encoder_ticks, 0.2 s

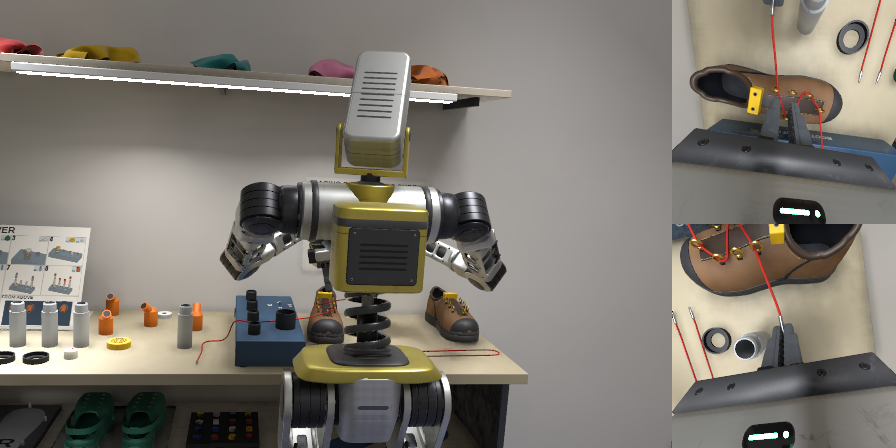R joints 49 31 -45 81 72 -83 -59, 523 -129 109, 8 45 -89, 99 2 10, 4. L joints 55 10 -51 84 53 -100 -42, 491 8 144, 8 -21 -97, -99 9 -10, 13. Torso joints 455. Base. Camera -1253 268 554, 98 -15 -13, -15 -99 6
2607,2398,1533,2974,2865,1102,1377,4,2679,2166,1466,3004,2652,913,1573,13,455,0,0,2048

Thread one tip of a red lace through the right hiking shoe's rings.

2630,2403,1507,2911,2846,1075,1314,0,2657,2186,1510,3023,2708,912,1561,13,455,0,0,2048
